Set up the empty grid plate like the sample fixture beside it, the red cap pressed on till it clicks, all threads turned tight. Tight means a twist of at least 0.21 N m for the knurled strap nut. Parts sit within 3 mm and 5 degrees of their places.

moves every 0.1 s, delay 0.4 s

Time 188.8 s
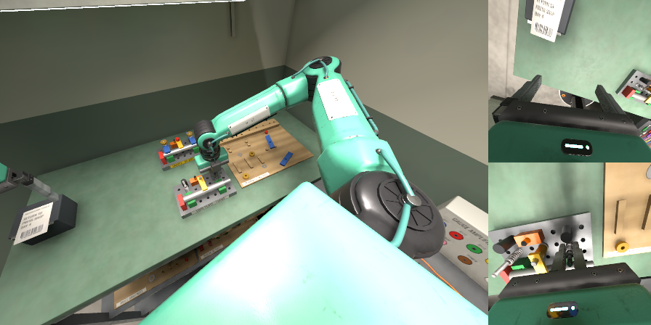C549 R469635350500600500588500547018e554549374 L370592293500600500577500564110e347548204 E460548

R500489499
R501479500e503489499
R502466502e506482497
R504455504
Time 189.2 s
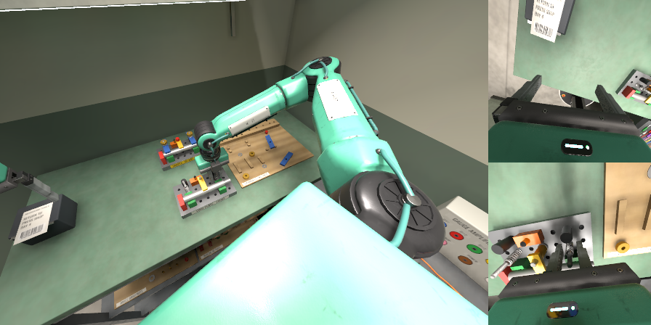C549 R470635350500600500588500547027e554549374 L370592293500600499577500564110e347548204 E460548

R508451510
R514452518500501500500
R521462528500503500500
R527474536500504500500e532495491
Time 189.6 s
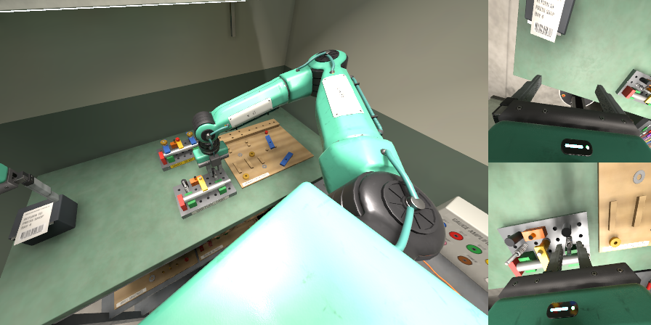C549 R470623351500600500588500547027e557542373 L370592293500600499577500564110e347548204 E460548

R530486541500505500500
R532494543500505499500
R533500543500504499500
R532501543500504500500
